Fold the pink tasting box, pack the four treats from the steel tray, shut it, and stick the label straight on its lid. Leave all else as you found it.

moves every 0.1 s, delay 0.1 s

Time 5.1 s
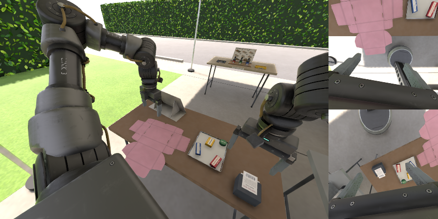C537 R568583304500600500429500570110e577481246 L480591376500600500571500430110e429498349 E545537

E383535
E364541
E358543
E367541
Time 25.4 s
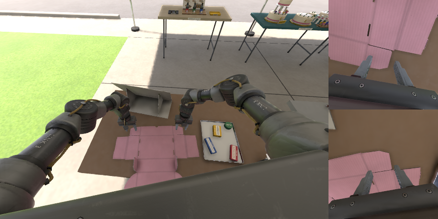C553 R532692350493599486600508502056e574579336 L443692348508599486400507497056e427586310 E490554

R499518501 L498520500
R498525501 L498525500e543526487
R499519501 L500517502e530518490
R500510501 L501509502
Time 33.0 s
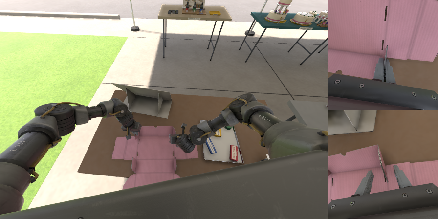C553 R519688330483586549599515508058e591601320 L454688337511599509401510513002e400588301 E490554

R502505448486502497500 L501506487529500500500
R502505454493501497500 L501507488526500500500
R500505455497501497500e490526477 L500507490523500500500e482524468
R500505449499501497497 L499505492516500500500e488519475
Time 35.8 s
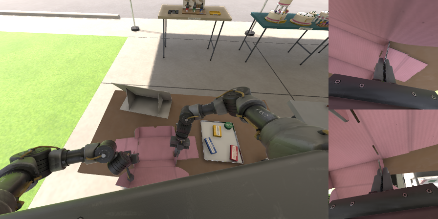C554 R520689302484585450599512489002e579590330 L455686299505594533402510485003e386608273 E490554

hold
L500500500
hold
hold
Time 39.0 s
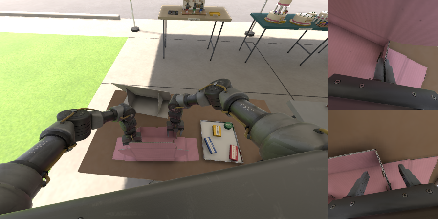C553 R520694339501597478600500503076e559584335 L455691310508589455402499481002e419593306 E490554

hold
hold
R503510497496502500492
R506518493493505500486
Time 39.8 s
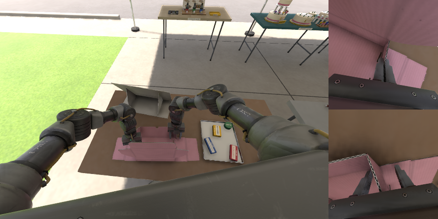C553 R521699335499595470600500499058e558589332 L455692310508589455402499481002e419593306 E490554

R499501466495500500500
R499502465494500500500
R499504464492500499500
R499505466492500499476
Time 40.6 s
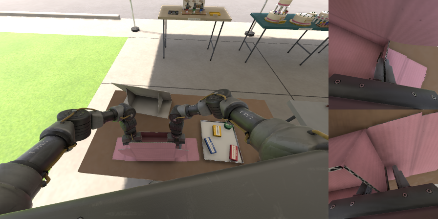C553 R520700314500591458600500498033e561593330 L455691310508589455402499481002e419593306 E490554

R496503499
R495503500499500501487
hold
hold
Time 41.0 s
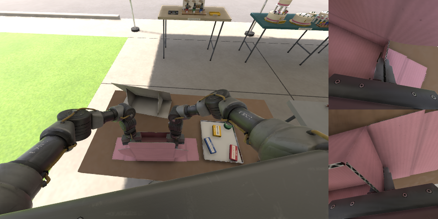C553 R519700314499591458600500499004e561593330 L455691310508589454402499481002e419593306 E490554

hold
hold
hold
L500501501500500500500
hold
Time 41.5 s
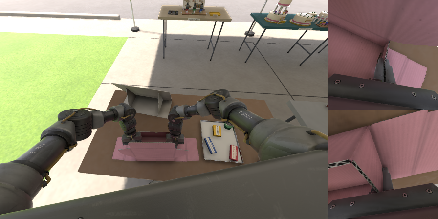C553 R519700313499591458600500499003e561593330 L455691310508588454402499482002e419593306 E490554

hold
hold
L500500501
hold
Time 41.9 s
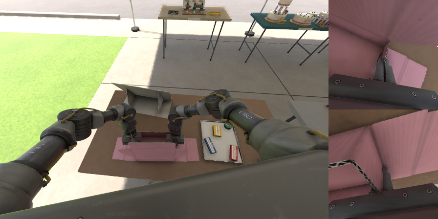C553 R519700313499591458600500499003e561593330 L455691310508588454402499482002e419593306 E490554

hold
hold
L500500500500500500514
hold
hold
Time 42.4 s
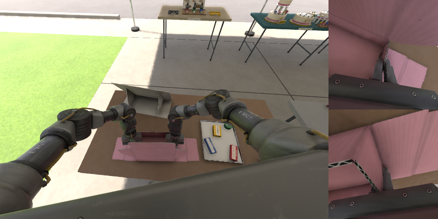C553 R519700313499591458600500499003e561593330 L455691310508589454402499482013e419593306 E490554

L500501501
L500496502501502500523
L499476507505510500500e488474512
L492458511509516500524e476452519
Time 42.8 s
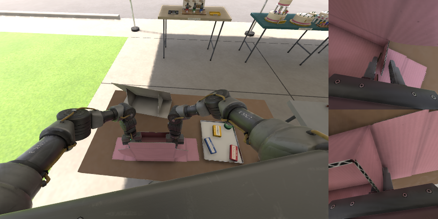C553 R519700313499591458600500499003e561593330 L455690310507589455401500484037e419592306 E490554

L473461509511514498500e458453510
L454478506511508496503
L441498504508503496500
L439514502505501496500
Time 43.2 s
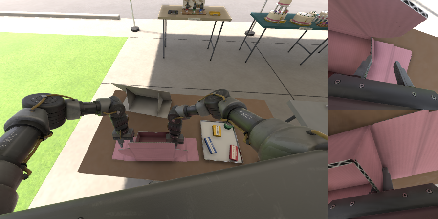C553 R518700313499591458600500499003e560593330 L442677314503595469400504501056e403576309 E490554

L448528501503500497500
L459537501503499498500
L476544501
L489543501
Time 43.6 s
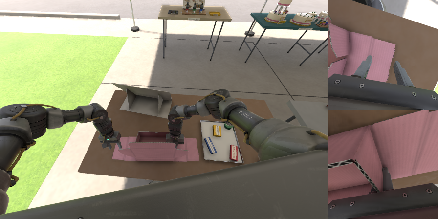C553 R519700313499591458600500499003e561593330 L422691314507596473400507501056e389581299 E490554

L498528501
L500510501501500500500
hold
L500500500
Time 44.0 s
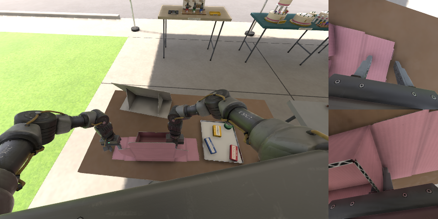C553 R519700313499591458600500499003e561593330 L421698314507596474400508501056e392586299 E490554

hold
L500504501
L501506501
L501507501
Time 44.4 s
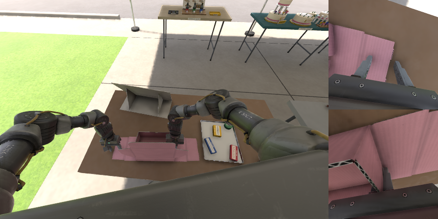C553 R519700313499591458600500499003e561593330 L421699314507596474400508501056e393586298 E490554

L502506501
L506504500
L510502500
L512502500
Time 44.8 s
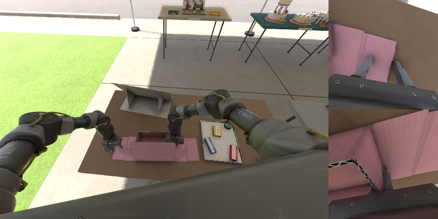C553 R519700313499591458600500499003e561593330 L422701314507596474400507501057e394588299 E490554

L511500500
L509494500
L508486501
L510477501
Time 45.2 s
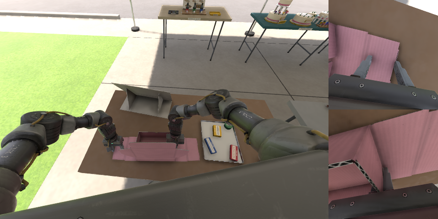C553 R519700313500591458600500499003e561593330 L424699314506596474400506501058e396588299 E490554

L514473501
L521471501
L523473501
L512479501
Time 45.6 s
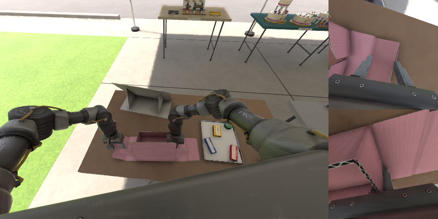C553 R519700313500591458600500499003e561593330 L429689314505596474400506501058e392582301 E490554

L494491501
L476514501e492502494
L469533500
L480539500
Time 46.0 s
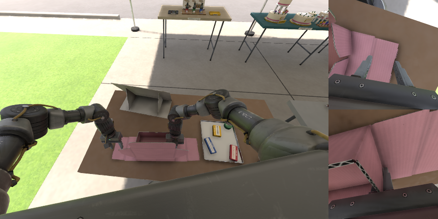C553 R519700313500591458600500499003e561593330 L423691314507596474400507501056e390581299 E490554

L494531501
L504518501500501497500
L508505501500501495490
L509494501500500493500
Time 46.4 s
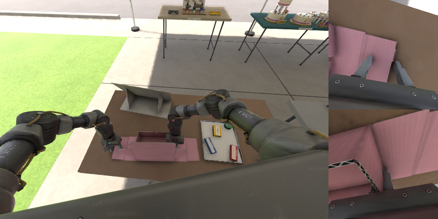C553 R518700313499591458600500499003e560593329 L422700314510596473401510502056e393587298 E490554

L510487500498500493478
L513482500
L522481500497501497488
L529483501
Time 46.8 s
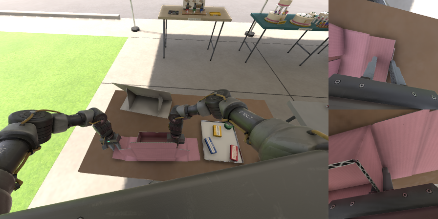C553 R520700313500591458600500499003e562593330 L424694314515595472401515501027e391584299 E490554

L534489501497500498495
L524496501498500501500
L515501501499500502500
hold
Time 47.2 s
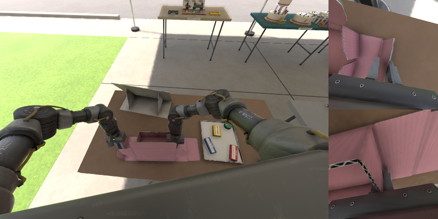C553 R519700313500591458600500499003e560593330 L433690314514594469401515501020e394583302 E490554

hold
L500500500500500500480
hold
hold
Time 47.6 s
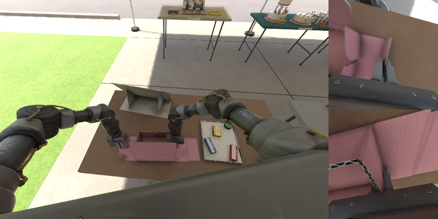C553 R519700313500591458600500499003e561593330 L435690315513594469401514501003e396583302 E490554

hold
hold
L503493501500500504500
L507481501500500509500
L516470501500500514500
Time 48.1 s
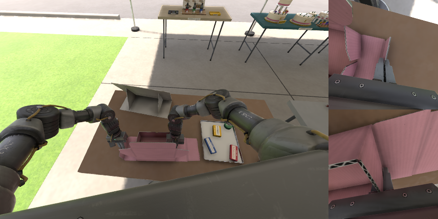C553 R519700313499591458600501499003e562593330 L435688314509595469401510501002e398581304 E490554

R501504500500500498500 L527463501500500517500e535477525
L540465501500500517500e554473530
L550470501500500516500e573471530
L548480500500500516500e580477522
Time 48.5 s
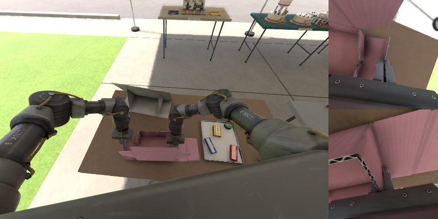C553 R519699313500590457600500499003e561593330 L446674315485594469401484501002e419571316 E490554

L544491501500500515500e578488510
L530498501500500510500e555497502
L515502501e526499500
L503503501
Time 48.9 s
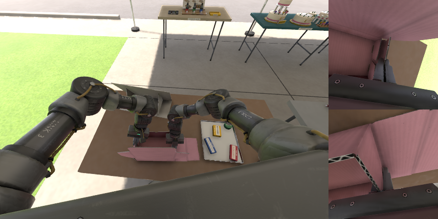C553 R518699313500590457600500499003e559593330 L459670314466589469406465501002e442568318 E490554

hold
hold
hold
L502503501501500499522
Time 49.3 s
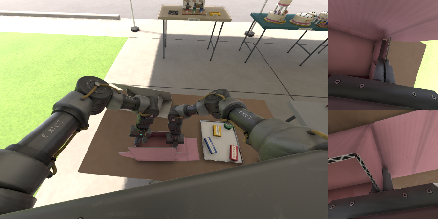C553 R519699313500590457600500499003e561593330 L460670314466589469406465501002e443567318 E490554

L502503501
L499502501500500496500
L482498500498499484500e444487502
L463495500496499470500e398481495
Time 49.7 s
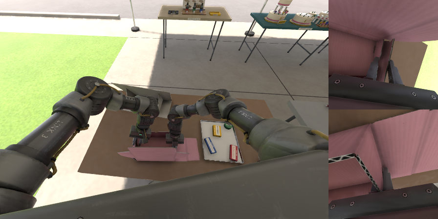C553 R519699313500590457600500499003e560593330 L460670314468590469406466501024e441567318 E490554

L448493501497499461500
L444494501498500457500
L443498501499500457500
L442507501499499457500
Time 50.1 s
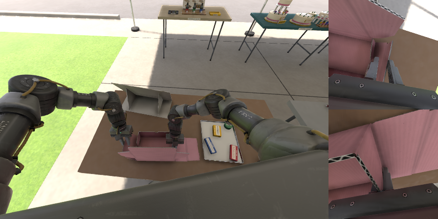C553 R519699313500590457600500499003e561593330 L440668314519592465402521501024e389562305 E490554

L448518502500499463500
L460531502501500476500
L485539502501500488524
L515542501
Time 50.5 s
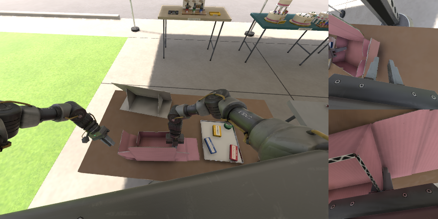C553 R519699313500590457600500499003e561593330 L422675314555576465419559501024e379571296 E490554

L536533500500500500535
L546513500500500501500
L548496501
L549491500499501500500
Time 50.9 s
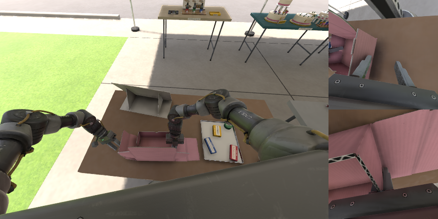C553 R519699313500590457600500499003e560593330 L433687314558574465421562501060e387582297 E490554

L549492500498501501500
L547493500498501502500
L540494501498501505494
L533495501497502510500
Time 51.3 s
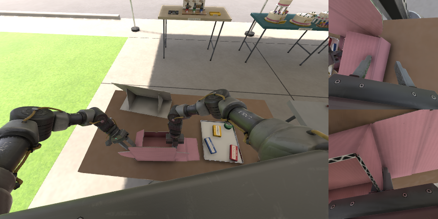C553 R519699313500590457600500499003e560593330 L452683314557574463421561501060e393582301 E490554

L526499501498502518491e535488523
L516503501498501525500e542487524
L507506501498501529495
L501509501499501530500
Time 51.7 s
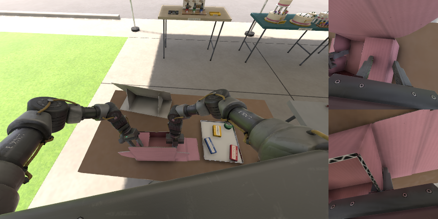C553 R519699313500590457600500499003e560593330 L462682314538583460409542501050e405579309 E490554

L500512501500501526495
L498516501499500521500
L498521501499500514500
L497524501e524521494
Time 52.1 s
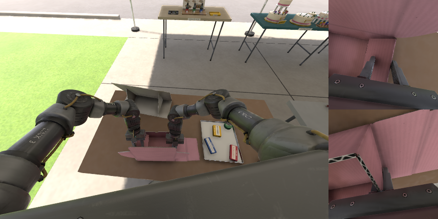C553 R519699313500590457600500499003e560593330 L462686314505591458400506501041e425578314 E490554

L496524501e512524491
L495523501500500500497e509523490
L494518501500500500479
L491509501
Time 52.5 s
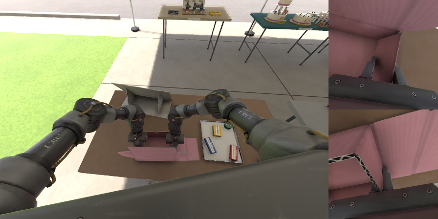C553 R519699313500591457600500499003e561593330 L461695314500591458400501501032e434588310 E490554

L490505501500500500490
L492503501500500500490
L493502501500500501491
hold
